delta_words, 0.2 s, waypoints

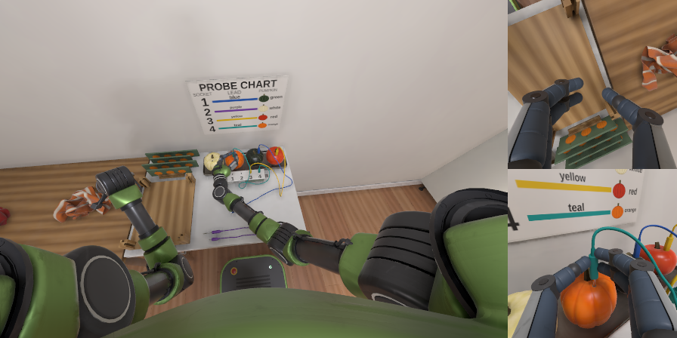R -112 708 544, 40 2 92, 92 -5 -40, 5, tips 0 -10 145, 12 11 145, -12 13 146. L -527 658 268, -20 98 -2, -92 -18 36, 26, tips 0 22 145, 12 -21 147, -12 -21 147. Base. Camera 1702, 0 84 54, 100 0 0

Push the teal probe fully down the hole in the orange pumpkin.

R right 1 down 16 tipnear 1 close 5t500517492i500485494m500484494 L away 1 tipaway 0t500500501i500500500m500500500 B500500500
